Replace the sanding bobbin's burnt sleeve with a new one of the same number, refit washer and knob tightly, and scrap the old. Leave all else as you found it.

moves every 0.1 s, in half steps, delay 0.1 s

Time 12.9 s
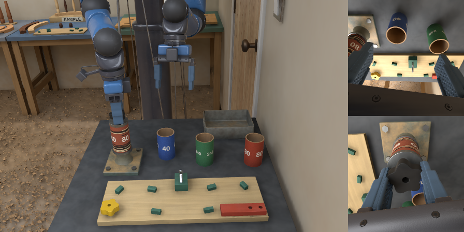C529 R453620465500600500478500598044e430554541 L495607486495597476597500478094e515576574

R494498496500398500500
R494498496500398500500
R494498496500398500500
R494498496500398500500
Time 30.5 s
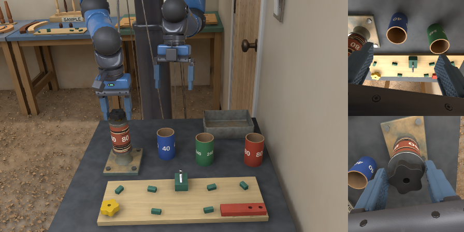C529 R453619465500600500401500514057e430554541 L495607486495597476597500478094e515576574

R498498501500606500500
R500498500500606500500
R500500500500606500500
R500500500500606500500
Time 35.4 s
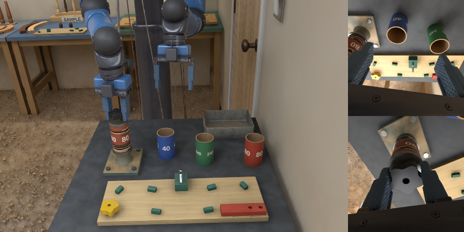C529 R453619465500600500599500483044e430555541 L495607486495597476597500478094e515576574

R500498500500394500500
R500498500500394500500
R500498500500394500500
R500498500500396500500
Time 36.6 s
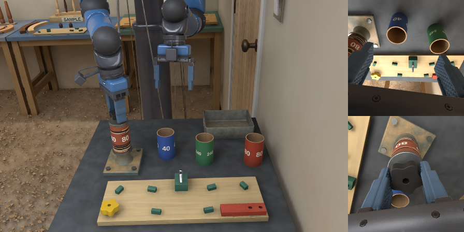C529 R452619465500600500437500578044e430554541 L495607486495597476597500478094e515576574

R500498500500394500500
R500498500500394500500
R500498500500402500500
R500498500498440501500
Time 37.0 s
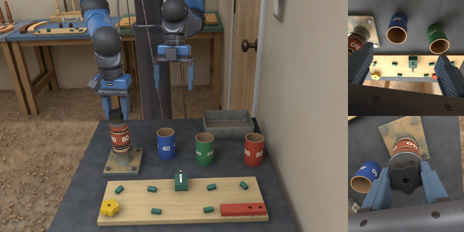C529 R453619465500600500400500509044e430554541 L495607486495597476597500478094e515576574

R500498500498480501500
R500498500500496500500
hold
hold
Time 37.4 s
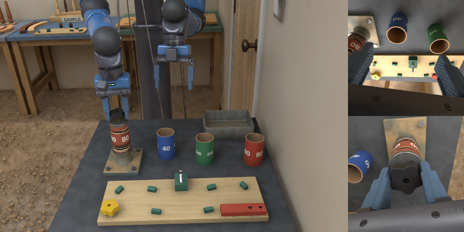C529 R453619465500600500400500491044e430554541 L495607486495597476597500478094e515576574

R500498500500500500513
hold
hold
hold
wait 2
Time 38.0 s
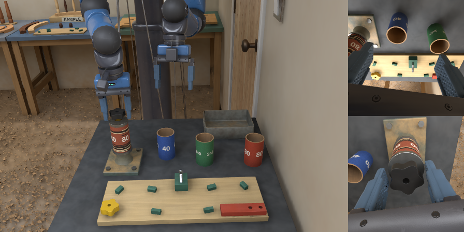C529 R453619465500600500400500491057e430554541 L495607486495597476597500478094e515576574

R501500502500508500500
R501500502500544500500
R500500500500584500500
R500500500500602500500
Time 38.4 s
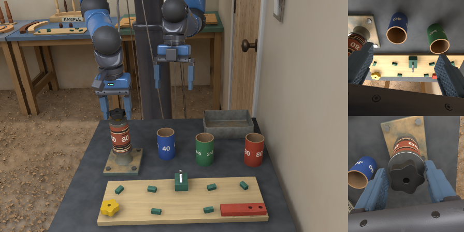C529 R453619465500600500401500515057e430554541 L495607486495597476597500478094e515576574

R500500500500606500500
R500500500500606500500
R500498500500606500500
R500498500500606500500
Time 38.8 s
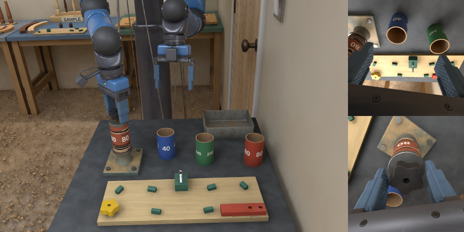C529 R453619465500600500442500581057e430554541 L495607486495597476597500478094e515576574

R499500503500606500500
R499500503500606500500
R500500500500606500500
R500500500500606500500
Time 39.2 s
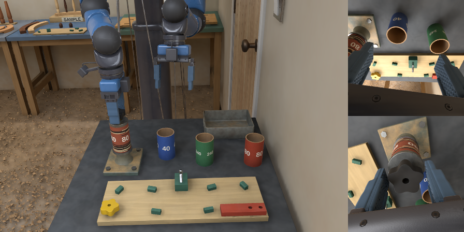C529 R452619465500600500519500598057e430555542 L495607486495597476597500478094e515576574

R500498500500606500500
R500498500500606500500
R500498500500606500500
R501500502500606500500
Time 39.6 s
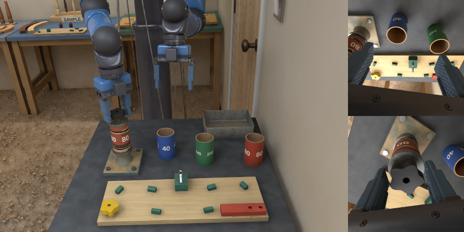C529 R452619465500600500584500554057e430555541 L495607486495597476597500478094e515576574

R501500502500604500500
R500500500500606500500
R500498500499606498500
R500498500499606498500
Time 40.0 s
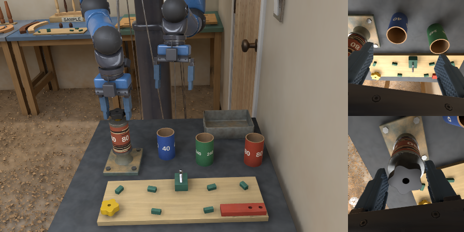C529 R453619465500600500597500476057e430554541 L495607486495597476597500478094e515576574

R500500500500606500500
R500500500500606500500
R500500500500606500500
R500500500500604500500
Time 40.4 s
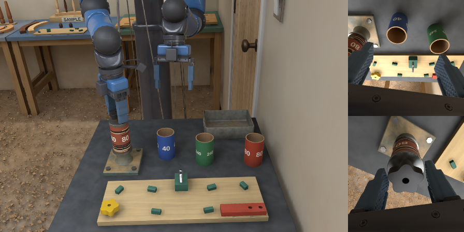C529 R453619465500600500559500419057e430554541 L495607486495597476597500478094e515576574

R500498500500604500500
R501498502500606500500
R501500502500606500500
R500500500500606500500
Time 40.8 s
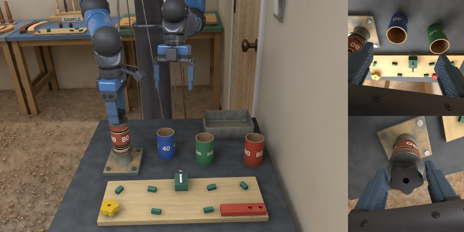C529 R453619465500600500472500404057e430554541 L495607486495597476597500478094e515576574

R500498500500598500500
R500498500500562500500
hold
hold
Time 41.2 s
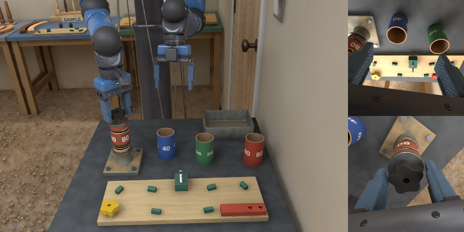C529 R453619465500600500425500434057e430554541 L495607486495597476597500478094e515576574

hold
R500500500500500500475
hold
hold
hold
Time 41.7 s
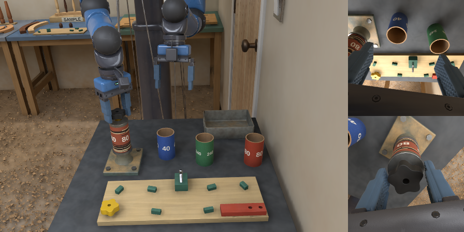C529 R453619465500600500424500434054e430554541 L495607486495597476597500478094e515576574

hold
hold
R498500501500476500500
R498500501500432500500
R498498501500404500500
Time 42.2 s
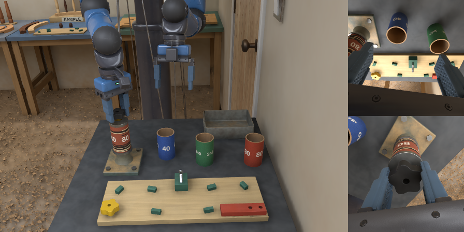C529 R453619465500600500426500433044e430554541 L495607486495597476597500478094e515576574

R498498501500396500500
R498498501500394500500
R498498501500394500500
R498498501500394500500
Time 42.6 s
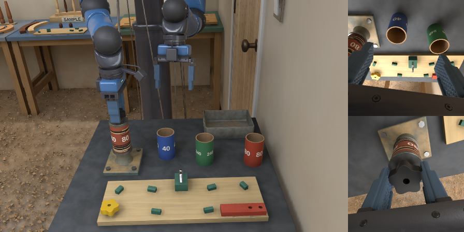C529 R453619465500600500498500400044e430554541 L495607486495597476597500478094e515576574

R498498501500394500500
R499498498500394500500
R499498498500394500500
R499498498500394500500
